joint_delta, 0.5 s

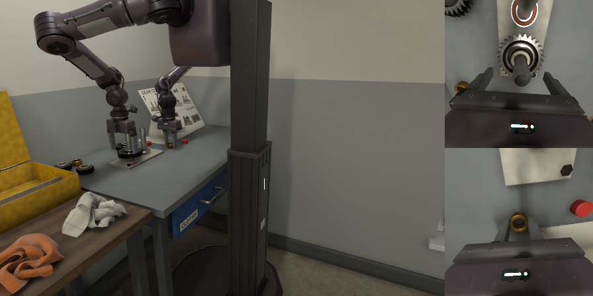R joints 63 34 -111 96 -56 -26 59, 354 -135 821, 0 0 -100, 100 -1 0, 37. L joints 74 31 -113 98 -60 -18 64, 393 120 872, 0 0 -100, -100 0 0, 110. Torso joints 875. Base. Camera -457 893 1237, 43 -84 -32, -89 -45 -1

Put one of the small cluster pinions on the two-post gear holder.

R501500500501499500501490 L537600480471529559376482 B500500500
